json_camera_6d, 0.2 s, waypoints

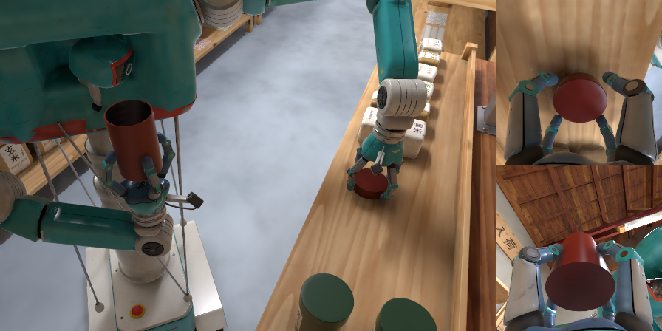R -175 -25 574, 2 -74 -67, -63 -53 56, 60, tips 0 -39 123, 40 0 123, 0 35 122, -34 0 122. L 273 33 825, -3 74 68, -94 21 -27, 88, tips 0 52 123, 48 0 123, 0 -49 123, -48 0 123. Camera 599, 3 -73 -68
{"right": {"position": [-0.175, -0.025, 0.574], "rotation": [0.774, -0.414, 0.478, -0.632, -0.533, 0.562], "gripper": 0.060, "thumb": [0.000, -0.039, 0.123], "index": [0.040, 0.000, 0.123], "middle": [0.000, 0.035, 0.122], "ring": [-0.034, 0.000, 0.122]}, "left": {"position": [0.273, 0.033, 0.825], "rotation": [0.341, 0.644, -0.685, -0.940, 0.211, -0.269], "gripper": 0.088, "thumb": [0.000, 0.052, 0.123], "index": [0.048, 0.000, 0.123], "middle": [0.000, -0.049, 0.123], "ring": [-0.048, 0.000, 0.123]}}

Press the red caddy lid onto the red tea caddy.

{"right": {"position": [-0.175, -0.025, 0.573], "rotation": [0.775, -0.413, 0.479, -0.632, -0.540, 0.557], "gripper": 0.046, "thumb": [0.000, -0.013, 0.113], "index": [0.002, 0.000, 0.107], "middle": [0.002, -0.001, 0.105], "ring": [0.000, 0.001, 0.106]}, "left": {"position": [0.273, 0.035, 0.827], "rotation": [0.340, 0.647, -0.683, -0.940, 0.213, -0.266], "gripper": 0.080, "thumb": [0.000, 0.048, 0.123], "index": [0.043, 0.000, 0.123], "middle": [0.000, -0.044, 0.123], "ring": [-0.042, 0.000, 0.123]}}
